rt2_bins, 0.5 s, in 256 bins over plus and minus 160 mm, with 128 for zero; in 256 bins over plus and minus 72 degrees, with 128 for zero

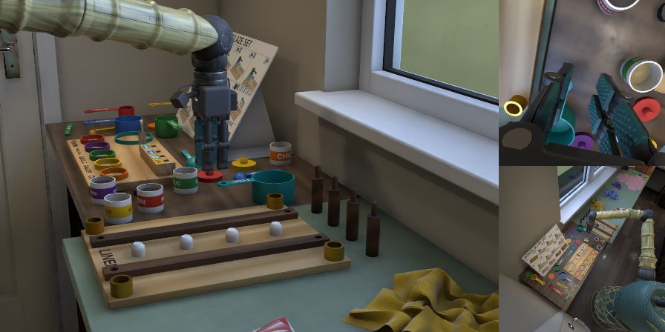R 683 -549 96, -1 0 -100, 15 99 0, 32. Base. Camera 89 -1734 497, 47 83 -30, 87 -50 0

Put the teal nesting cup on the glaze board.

0 137 122 129 128 128 128 183 128 128 128
